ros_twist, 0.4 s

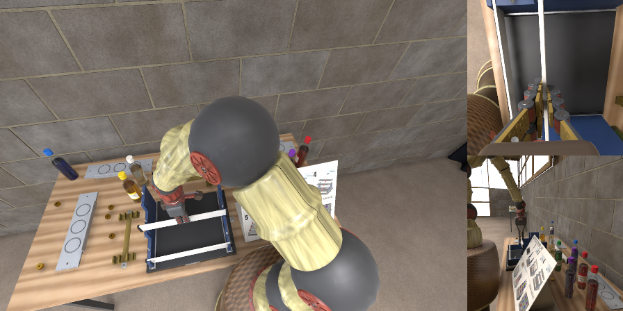R 429 156 924, 1 -1 -100, 95 -31 1, 5. Base. Camera 41 155 1722, 55 -32 -77, -50 -87 0

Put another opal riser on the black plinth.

twist: {linear: {x: 0.001, y: -0.001, z: -0.058}, angular: {x: 0.03, y: 0.02, z: 0.00}}
gripper: {position: 0.000}
cmd_vel: {linear: {x: 0.000, y: 0.000}, angular: {z: 0.000}}
